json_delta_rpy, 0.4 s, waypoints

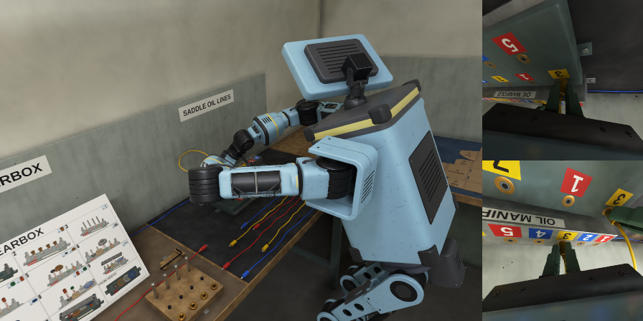R 660 81 91, 52 30 -80, -50 87 0, 11. L 594 163 61, 52 -30 -80, 50 87 0, 12. Base. Camera -248 944 760, 60 -67 -44, -77 -63 -8

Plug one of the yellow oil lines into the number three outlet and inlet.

{"right": {"position": {"x": -3.1, "y": -2.3, "z": -21.6}, "rotation": {"roll": -1.4, "pitch": 2.7, "yaw": -0.1}, "grip": 0.00}, "left": {"position": {"x": -4.0, "y": 3.2, "z": -21.7}, "rotation": {"roll": 1.2, "pitch": 2.7, "yaw": 0.0}, "grip": 0.00}, "base": {"forward": -0.2, "left": 0.1, "turn_left": 0.0}}
